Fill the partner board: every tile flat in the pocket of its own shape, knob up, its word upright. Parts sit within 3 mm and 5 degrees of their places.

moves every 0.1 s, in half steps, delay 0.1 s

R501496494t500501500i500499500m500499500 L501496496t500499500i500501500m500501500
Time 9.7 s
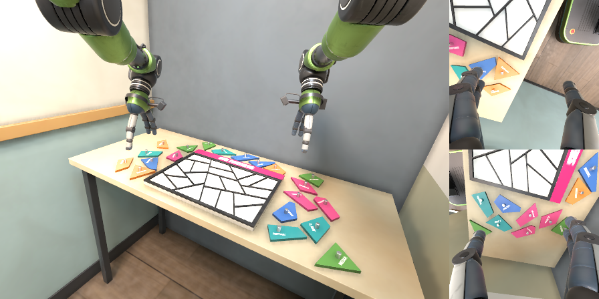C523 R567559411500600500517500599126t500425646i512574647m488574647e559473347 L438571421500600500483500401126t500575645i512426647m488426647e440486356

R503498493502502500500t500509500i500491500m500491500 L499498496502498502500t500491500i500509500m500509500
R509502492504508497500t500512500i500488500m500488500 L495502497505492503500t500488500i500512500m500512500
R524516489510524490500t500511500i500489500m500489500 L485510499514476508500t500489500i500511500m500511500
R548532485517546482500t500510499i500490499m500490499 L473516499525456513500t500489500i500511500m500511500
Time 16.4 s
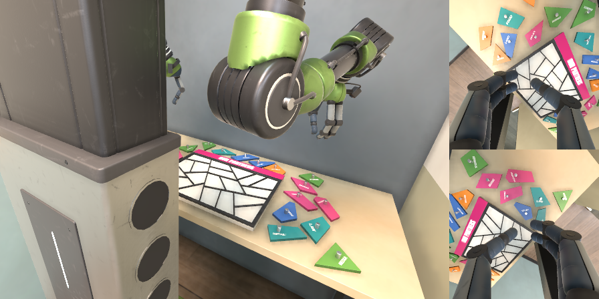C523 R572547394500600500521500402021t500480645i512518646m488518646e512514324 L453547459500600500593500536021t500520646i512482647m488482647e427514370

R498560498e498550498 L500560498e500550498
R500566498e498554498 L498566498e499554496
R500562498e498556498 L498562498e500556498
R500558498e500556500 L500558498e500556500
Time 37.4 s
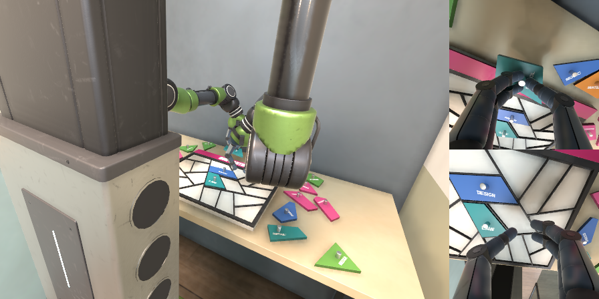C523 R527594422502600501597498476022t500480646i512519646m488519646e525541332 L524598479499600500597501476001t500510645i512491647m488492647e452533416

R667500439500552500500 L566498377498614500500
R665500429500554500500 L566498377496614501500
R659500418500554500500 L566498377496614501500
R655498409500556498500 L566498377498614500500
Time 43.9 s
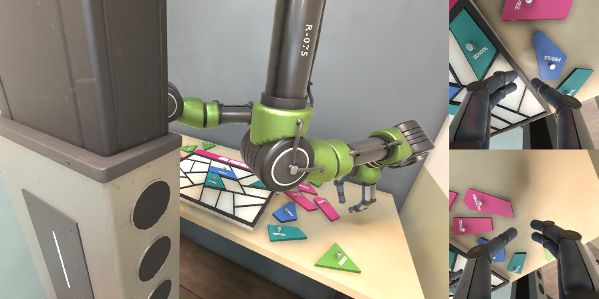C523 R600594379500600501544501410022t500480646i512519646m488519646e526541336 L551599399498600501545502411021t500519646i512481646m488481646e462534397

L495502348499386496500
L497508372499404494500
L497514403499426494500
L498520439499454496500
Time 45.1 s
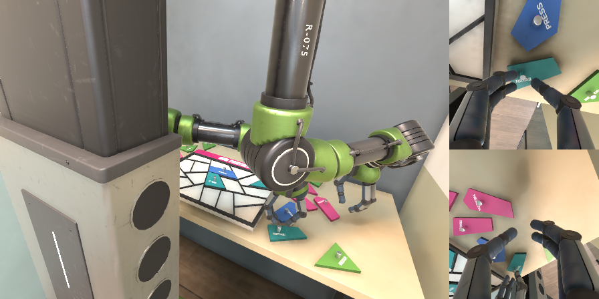C523 R600594379500600501544500410022t500480646i512519646m488519646e526541336 L550605370500600500594500466021t500519646i512481646m488481646e449538386

hold
L498500498
L498506498t500495500i500504501m500504501
L498518498
L498528498t500494500i500504500m500505500
L496530499t500494500i500506500m500506500
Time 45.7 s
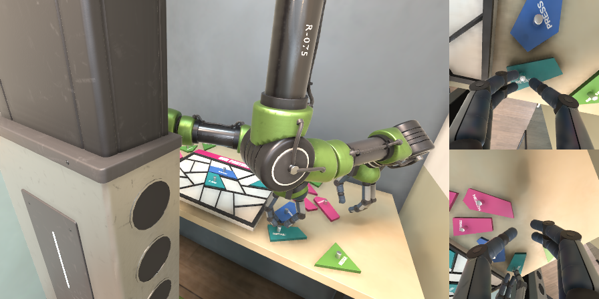C523 R600594379500600501544500410022t500480646i512519646m488519646e526541336 L550607370500600500594500466015t500516646i512484647m488484647e449538386

L498524498500498498500t500495500i500506500m500506500
L498516498t500494500m500506500
L498510498t500494500i500506500m500506500
Lt500499500i500506500m500506500
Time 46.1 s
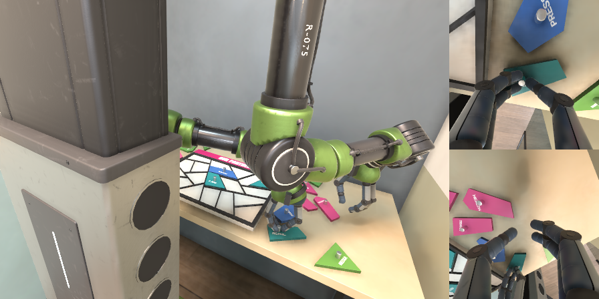C523 R600594380500600501544500410022t500480646i512519646m488519646e526541336 L550611370500600500594500467003t500510646i512490647m488490647e449538386

Lt500498499i500502499m500502499
Lt500496498i500503498m500503498
hold
hold
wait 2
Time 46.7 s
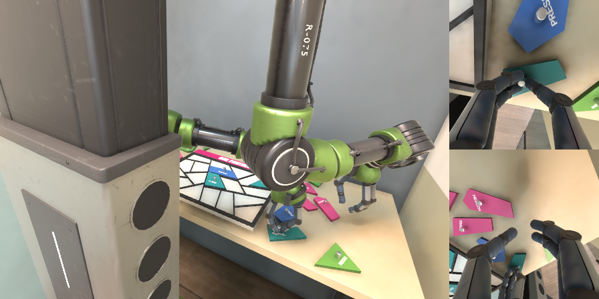C523 R600594379500600501544501410022t500480646i512519646m488519646e526541336 L550611370500600500594500467001t500509646i512491647m488491647e449538386

L496494499
L496486499
L498472500
L498458500
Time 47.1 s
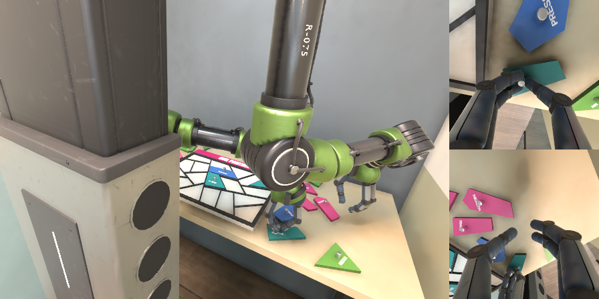C523 R600594380500600501544500410022t500480646i512519646m488519646e526541336 L550610370500600500594500467000t500509646i512491647m488491647e449538386

L498458500
L498470498
hold
hold
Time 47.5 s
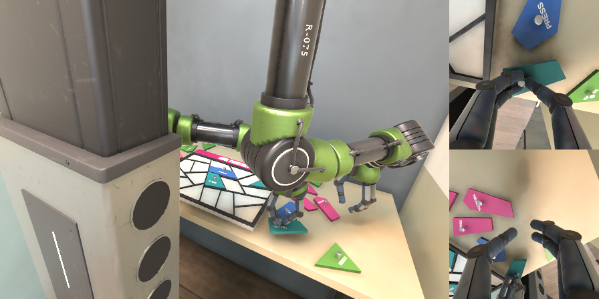C523 R600594379500600501544500410022t500480646i512519646m488519646e526541336 L550605370500600500594500467000t500509646i512491647m488491647e448539386

hold
L498498500
hold
hold
L496498501
hold
L496498501
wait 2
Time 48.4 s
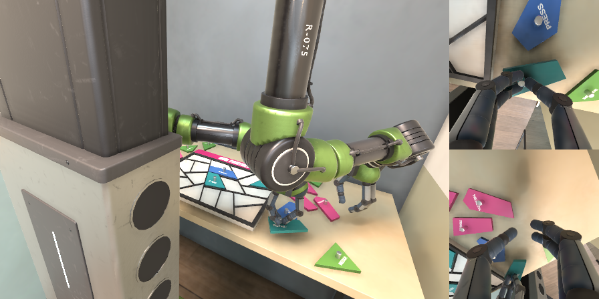C523 R600594380500600501544500410022t500480646i512519646m488519646e526541336 L550604370500600500594500467000t500509646i512491647m488491647e448539386

R497510505500506500500 L496488501
R498520513500514500500 L493476507500502500500
R498526531500532500500 L481464526500506500500
R498524551500554500500 L465462550500512500500
R496516574500576498500 L441470583498518500500
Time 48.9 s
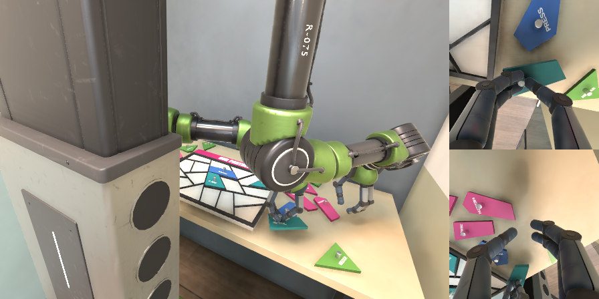C523 R600597381500600500538500407022t500480646i512519646m488519646e525541336 L549602372500600500594500466000t500509646i512491647m488491647e447539386

R495508591500592498500 L424482613500522500500
R496502596500600498500 L410492634500524500500
R496500596502598498500 L403498641500524500500
R498506582502584498500 L402498644500522500500
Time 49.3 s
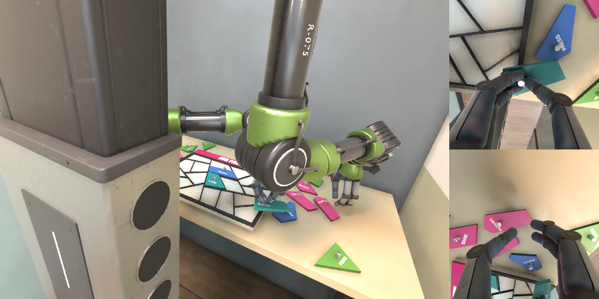C523 R600599394500600498492498400022t500480646i512519646m488519646e524541335 L539598387500600500590499456000t500508646i512491647m488491647e436540389

R498514564504566497500 L400500644500520500500
R497520539504542497500 L400500646500518500500
R498522521 L400500646500516500500
R497522507 L402498647500514500500
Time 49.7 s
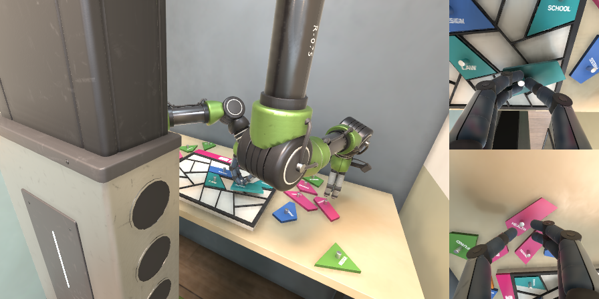C523 R600601405500600499453499412022t500480646i512519646m488519646e525541335 L523598411501600499584499446000t500508646i512491647m488491647e428541388

R498518502 L400500646500512502500
R500514498500500500500 L400500648502510502500
R500510500 L400500648502510502500
L400500648502510502500
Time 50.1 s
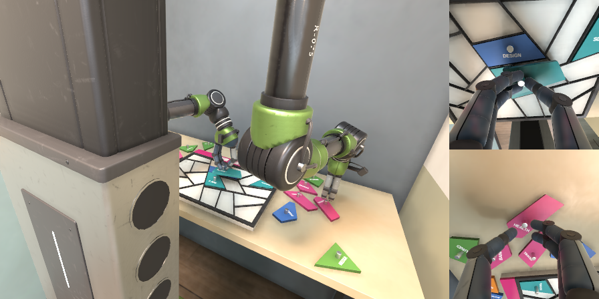C523 R600605407500600500450500413022t500480646i512519646m488519646e526541335 L507598435502600498580498440000t500508646i512491647m488491647e428541388

L400500648500510502500
L402500645500512502500
L407500638500512502500
L421504615501512504500
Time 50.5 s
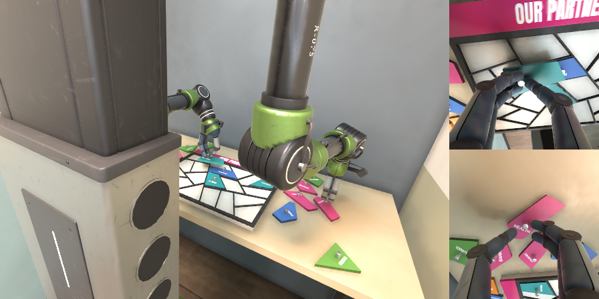C523 R600606407500600500450500413022t500480646i512519646m488519646e526541336 L492598458502600498576497435000t500508646i512491647m488491647e433540396

L438508590501510504500
L462512554
L481514528
L492514510
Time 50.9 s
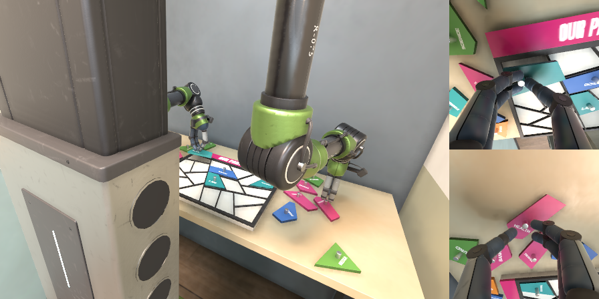C523 R600606407500600500450500413022t500480646i512519646m488519646e526541336 L481600475501600498572498431000t500508646i512491647m488491647e436538407

L496512503
L498508500
L500506498
hold
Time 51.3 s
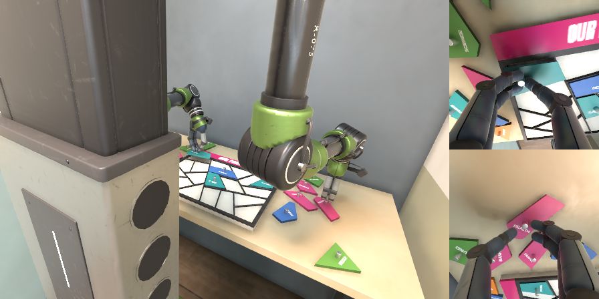C523 R600606407500600500450500413022t500480646i512519646m488519646e526541336 L480602476501600498572498431000t500508646i512491647m488491647e436538409

L500500498
hold
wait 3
R502500498 L500498498
hold
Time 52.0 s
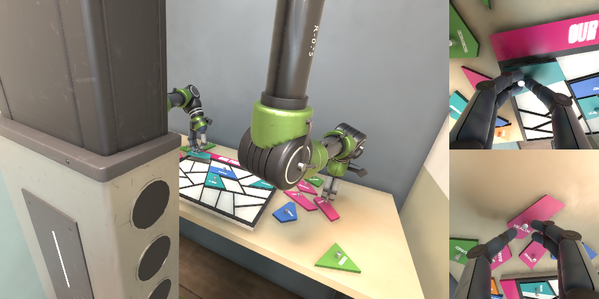C523 R600606407500600500450500413022t500480646i512519646m488519646e526541336 L480602476500600498572498431000t500508646i512491647m488491647e436538409

hold
L500500498
hold
L500500498
R498498498 L500498498
R498504498t500505500i500496500m500496500 L500502498
R498516498 L499506496502498498500
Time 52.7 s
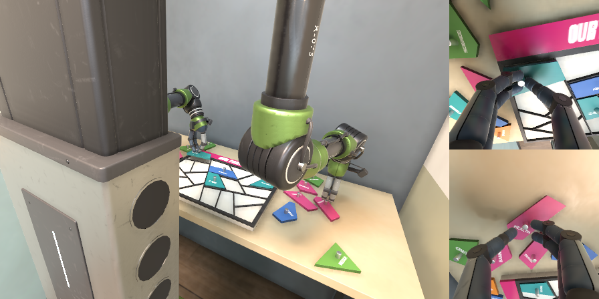C523 R600606407500600500450500413022t500480646i512519646m488519646e526541336 L480602476500600498572498431000t500508646i512491647m488491647e437538408

R498526498t500505500i500496500m500496500 L497512494502496498500
R498528498502500500500t500505500i500495500m500496500 L497516494502496498500
R498524498t500505500m500496500 L497516496
R500516498t500505500i500495500m500496500 L500514498
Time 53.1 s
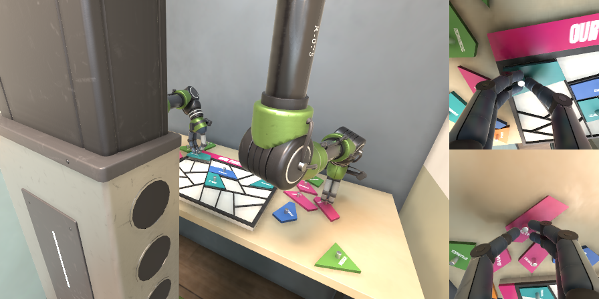C523 R600609407500600500450500413012t500486646i512514646m488515646e526541336 L480604475501600499573498432000t500508646i512491647m488491647e436538408

R500508498t500505500i500495500m500496500 L500510498
Rt500505500i500495500m500496500 L500508500
Rt500501500i500495500m500498500 L498506500
Ri500495500m500501500 L496504499
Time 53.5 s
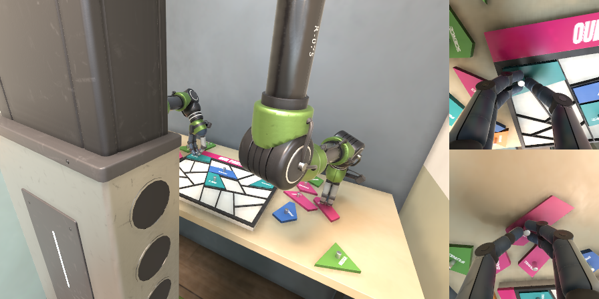C523 R600611407500600500450500413002t500491646i512509647m488511647e526541336 L480606475502600499573498432000t500508646i512491647m488491647e436538408

Rt500504498i500498499m500498499 L497504496
Ri500500499
Rt500505498i500500499m500497499 L501502496
Rt500504499 L502502498
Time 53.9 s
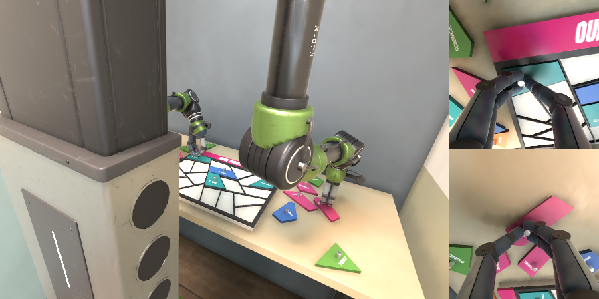C523 R600611407500600500450500413001t500491646i512507647m488511647e526541336 L480607475502600499573498432000t500508646i512491647m488491647e436538408

R500494498i500498499 L502500500
R500486498t500503499 L500500500
R500472498
R498458498
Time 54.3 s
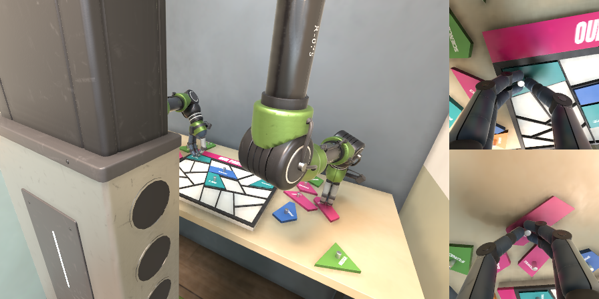C523 R600611406500600500450500413000t500492646i512508646m488511647e526541336 L480607475502600499573498432000t500508646i512491647m488491647e436538408

R498458498
R498470500
hold
R500494500
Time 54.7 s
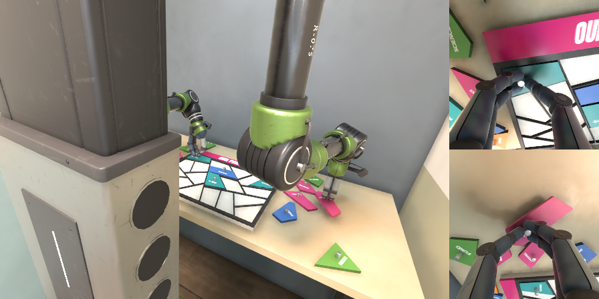C523 R600605406500600500450500413000t500492645i512508646m488511647e525541335 L480607475502600499573498432000t500508646i512491647m488491647e436538408

hold
hold
R498488498 Lt500497499i500502499
R492476502500494500500 Lt500501499i500499499m500499499
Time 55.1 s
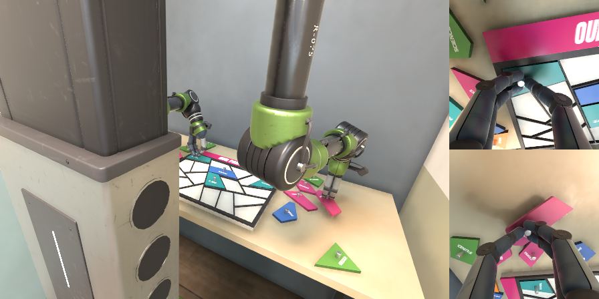C523 R600604407500600500450500413000t500492645i512508646m488511647e525541335 L480607475502600499573498432000t500508646i512491647m488491647e436538408

R475464509500478500500 L498498498t500507500i500494500m500494500
R450462518498458500500 L498494498t500511500i500491500m500491500
R418470530498428500500 L498480498t500510500i500491500m500491500
R390482542496402503500 L496468499
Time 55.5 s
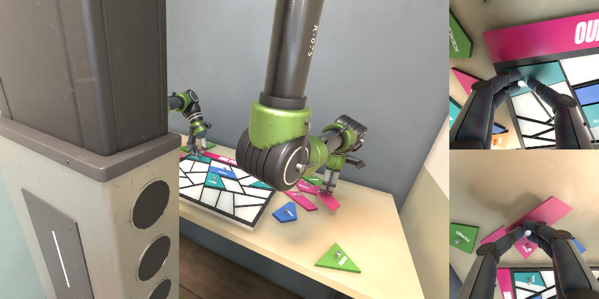C523 R596599408500600500463500407000t500492645i512508646m488511647e525541335 L480607475502600499573498432013t500516645i512485646m488486646e436538408

R369492550496382503500 L480460504500496500500i500498500m500497500
R362496555498372502500 L459458508500490500500
R358498556498368502500 L422468517500482502500
R356500557498366500500 L392480523500476502500
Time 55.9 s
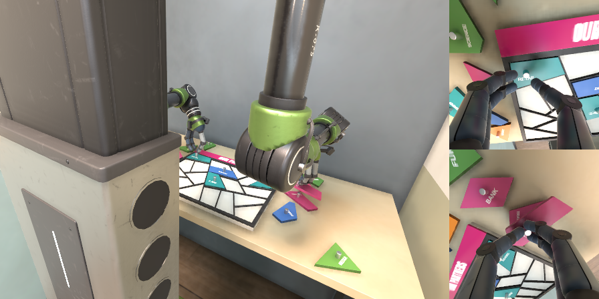C523 R576598416501600497525497403000t500492645i512508646m488511647e524541334 L476601476502600499575498434021t500520645i512481646m488482646e435539407

R354500557498364500500 L385496525500474502500
R354498557498364500500 L396506520500476502500
R358500554498368500500 L431516513
R363500551498374500500 L462524505500490502500
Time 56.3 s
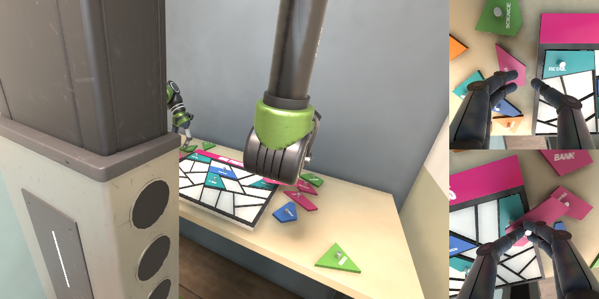C523 R553598426504600498584495446000t500493645i512507646m488511647e527541338 L459600480501600499584499445021t500520645i512482646m488482646e432539405

R386506543498396500500 L486526501
R412510531498420502500 L496524499
R447512519498450502500 L500518498502500502500
R473514509 L500512498
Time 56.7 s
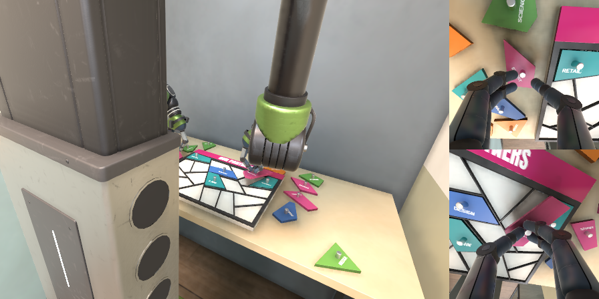C523 R535599433506600499600494500000t500493645i512507646m488511647e529540348 L456604481501600499585499448021t500520645i512482646m488482646e431539405

R490512502
R496512499
R500508498
R500506498
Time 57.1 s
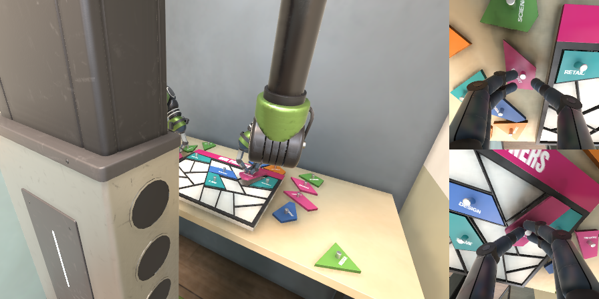C523 R533601433505600499600495507000t500493645i512507646m488511647e529539350 L456606481500600500585500447021t500520645i512482646m488482646e431539404

hold
R500502498
hold
hold
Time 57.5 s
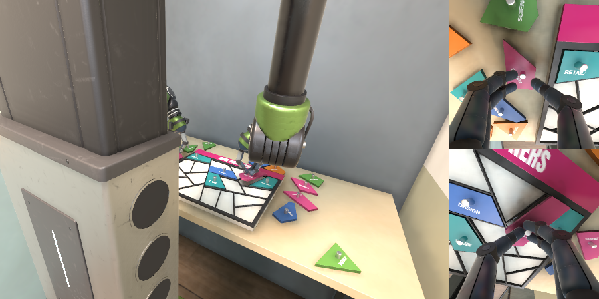C523 R533602434505600499600495507000t500493645i512507646m488511647e529539350 L456606481500600500585500447021t500520645i512482646m488482646e431539404

hold
R500504498501498494500 L502512498t500497500i500504500m500503500
R497510496502498489500 L502524498t500496500m500504500
R497516496502498487500 L502530498498500500500t500496500i500505500m500504500
R499518496502500489500 L500528500t500496500i500505500m500504500
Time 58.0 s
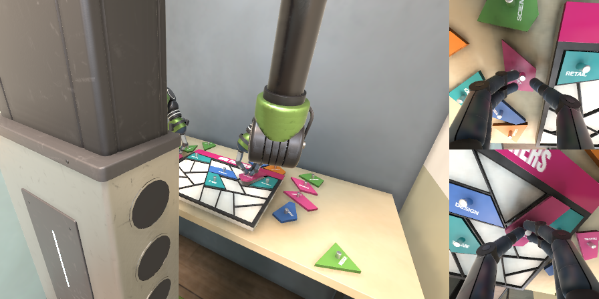C523 R532603433508600500599492508000t500493645i512507646m488511647e529539350 L456608481500600500585500448016t500517645i512484646m488484646e431539405

R500516498 L500520500t500496500i500505500m500504500
R500514498 Lt500496500i500505500m500504500
R500510500 Lt500496500i500505500m500504500
R500508500 Lt500496500i500505500m500504500
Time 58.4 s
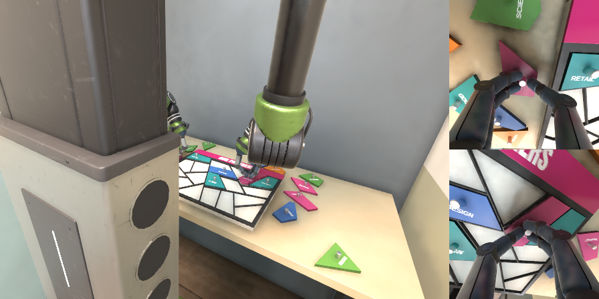C523 R532606433512599500599488508000t500493645i512507646m488511647e528540349 L456611481500600499585500447007t500513645i512490647m488488646e431539406

L499500496t500496500i500505500m500505500
R498504498 Lt500501500m500505500
R497502496 Lt500498499i500502499m500501499
R499502496
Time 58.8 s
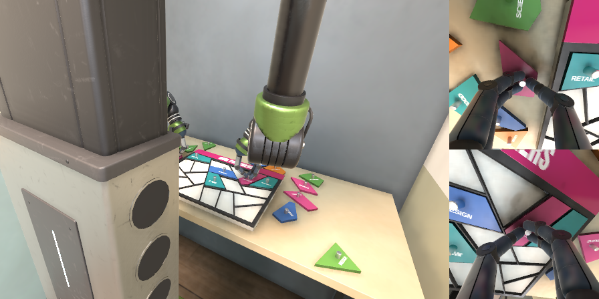C523 R532607433512599500599488508000t500493645i512507646m488511647e528540350 L456611481500600499585500448002t500511646i512493647m488492647e431539406

R503502495 Lt500495499i500502499m500501499
L500498498
R502500498 L500490498
L500478498
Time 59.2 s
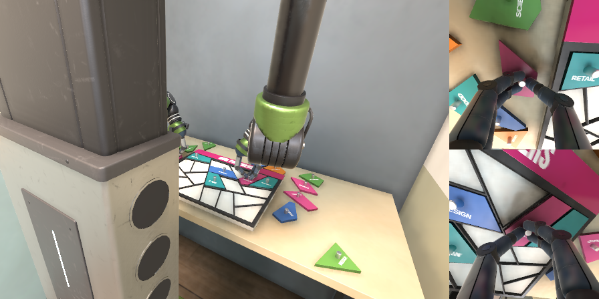C523 R532607433512599501599488508000t500493645i512507646m488511647e528540349 L456611481500600499585500447001t500510646i512493647m488491647e431539406

L500464500
R500500500 L502456500
L502462498
hold
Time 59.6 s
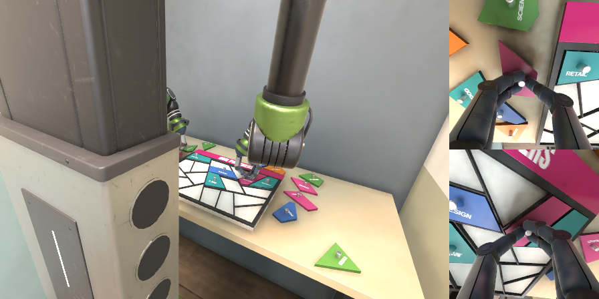C523 R532607433512599500599488508000t500493645i512507646m488511647e528540350 L456606481500600499585500447001t500509646i512493647m488490647e431539405

L500490498
R500500498
Lm500504499
hold
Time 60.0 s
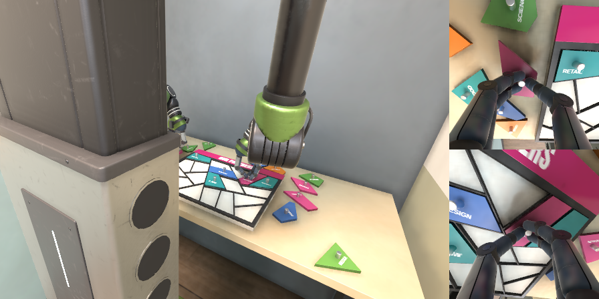C523 R532607433512599500599488508000t500493645i512507646m488511647e528540350 L456604481500600499585500447001t500509646i512493647m488490647e431539405

Rt500501499i500501500m500498499 L500492498
Rt500495500i500505500m500502499 L501482496
Rt500489501i500510501m500506500 L503470485502492500500
R500496498t500488501i500511501m500507500 L508462468502480500500
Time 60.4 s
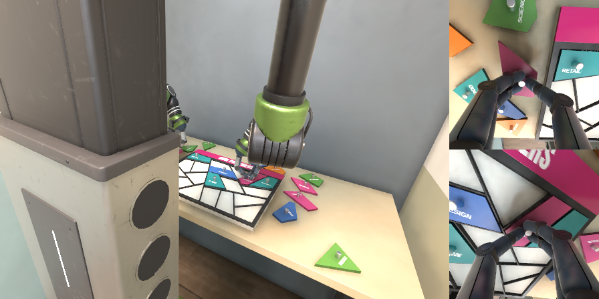C523 R532607433512599501599488508001t500492644i512508646m488512646e528540350 L456603481500600499585500448000t500510646i512493647m488491647e431539405

R500490498t500488501i500510501m500506500 L516464444500464500500
R499480496t500490501i500505500 L523474418500446500500
R503468495502496500500i500502500m500501500 L529488397500434502500
R509458492506488499500t500499500 L532494384500428502500
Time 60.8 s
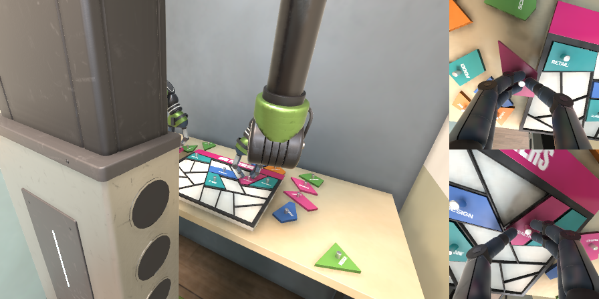C523 R532606433512599501599488508023t500479646i512519647m488519646e528540349 L459598472500600500594500466000t500510646i512493647m488491647e430540395

R524456487516470497500t500502500 L533498379500428502500
R542460475531444492500 L533498379502430500500
R563470467542418484500 L533498379502434500500
R578478460544398473500 L533498379502436500500
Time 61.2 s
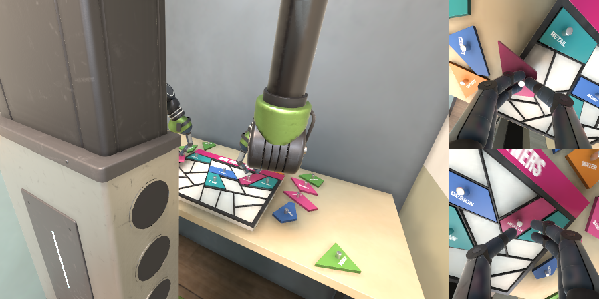C523 R537599432513598514595484525022t500480646i512519647m488519646e528540345 L464598453498600500600502506000t500510646i512493647m488491647e425539372

R587484456533386461500 L533498379500440500500
R591488456519380451500 L532500384500444500500
R595492455501380445500 L529502397500454500500
R596496457485382442500 L523506418502464498500
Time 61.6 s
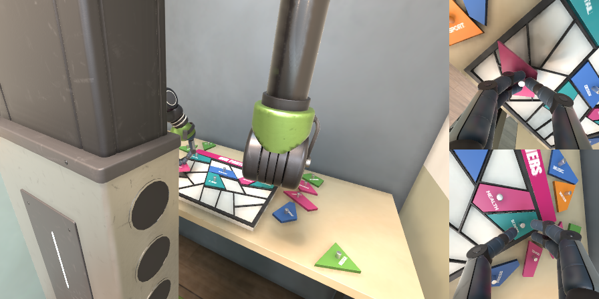C523 R551596426515590541559459570022t500480646i512519647m488519646e526541334 L470598434497600499592503538000t500510646i512493647m488491647e410533357

R598500458471382445500 L518512444502476498500
R598502460459384447500 L510514467500486498500
R595506463449388459500 L505514485
R585512467442398473500 L501514494
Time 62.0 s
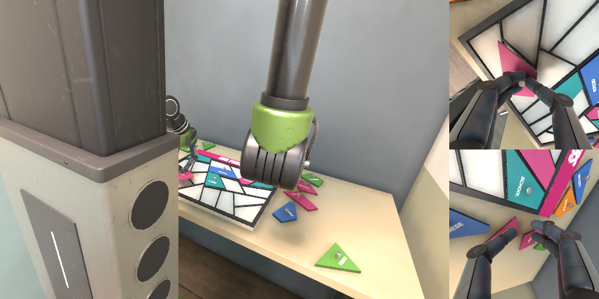C523 R566596419515591538491463592022t500480646i512519647m488519646e525541333 L472600425498600500586502550000t500510646i512493647m488491647e397530357

R571520476438416494500 L500512498
R552528486437438512500 L500508498
R533530493447462519500 L500504500
R518528499464480515500
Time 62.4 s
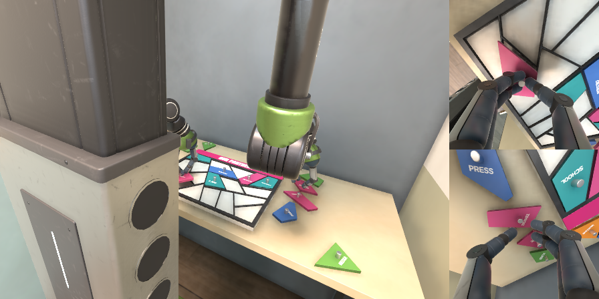C523 R577600415505599511448493585022t500480646i512519647m488519646e529540343 L472602425498600499586502551000t500510646i512493647m488491647e397530358

R508524498
R502520498
R497516496
R498510498
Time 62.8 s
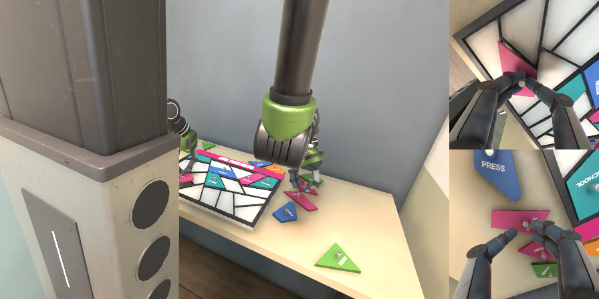C523 R579604414500600500443500582022t500480646i512519647m488519646e533539351 L472602425498600499586502551000t500510646i512493647m488491647e397530358

hold
R500504500 L500500498
hold
hold
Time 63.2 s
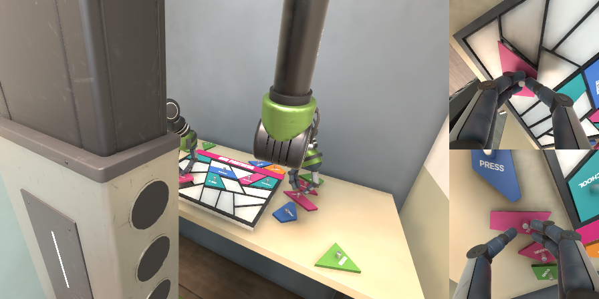C523 R579605414500600500443500582022t500480646i512519647m488519646e533539351 L472602425498600499586502551000t500510646i512493647m488491647e397530358

hold
R498510498t500504500i500496500m500496500 L500506498500502500500
R498522498t500505500i500495500 L500512498
R498530498t500505500i500495500m500496500 L500516498498504500500
R498528500t500505500i500495500m500495500 L498518498
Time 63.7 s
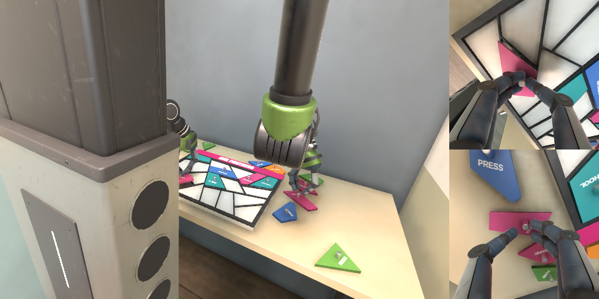C523 R578607414500600500443500582017t500483646i512516647m488516646e533539351 L472603425498600499587502550000t500510646i512493647m488491647e397530358

R500520500t500505500i500495500 L498516498
R500512498t500505500i500495500m500495500 L500514498
R500506498t500505500i500495500m500495500 L500510500
Rt500505500i500495500m500495500 L500508500
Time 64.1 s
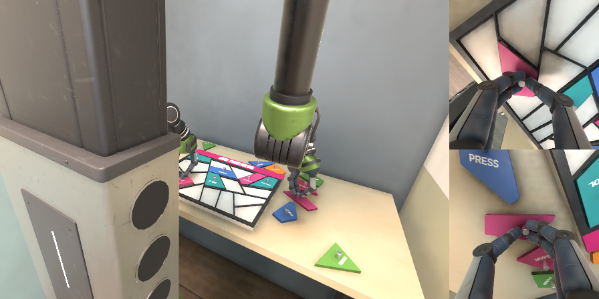C523 R578611415500600500443500582006t500488646i512511647m488512646e533539352 L472606425498600498587503549000t500510646i512493647m488491647e398530358

Rt500501500i500494500m500499500 L498506500
Rt500503498i500498499m500498499 L498504498
L497504496
Rt500505498i500498498m500496499 L499502494
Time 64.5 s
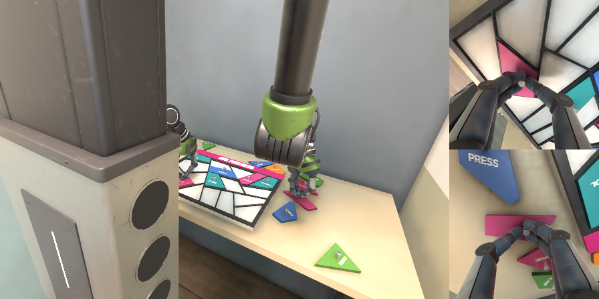C523 R578611414500600500443500582001t500490646i512507647m488510647e533539352 L472607425498600498587503549000t500509646i512493647m488491647e398530358

Ri500497499 L501502496
R500496498 L502502498
R500488498
R500478498
